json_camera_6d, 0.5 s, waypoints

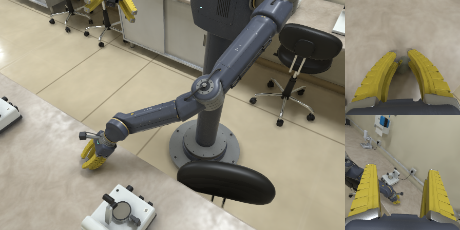R -194 -322 814, 9 80 -59, -94 -12 -31, 110. L -350 193 1061, -66 63 40, -31 -72 62, 27. Camera 1711, 0 -65 -76
{"right": {"position": [-0.194, -0.322, 0.814], "rotation": [0.322, -0.587, -0.743, -0.942, -0.125, -0.310], "gripper": 0.110}, "left": {"position": [-0.350, 0.193, 1.061], "rotation": [-0.683, -0.283, -0.673, -0.312, -0.721, 0.619], "gripper": 0.027}}

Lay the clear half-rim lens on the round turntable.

{"right": {"position": [-0.194, -0.322, 0.814], "rotation": [0.322, -0.587, -0.743, -0.942, -0.124, -0.310], "gripper": 0.110}, "left": {"position": [-0.322, 0.195, 1.065], "rotation": [-0.584, -0.137, -0.800, -0.581, -0.617, 0.530], "gripper": 0.025}}
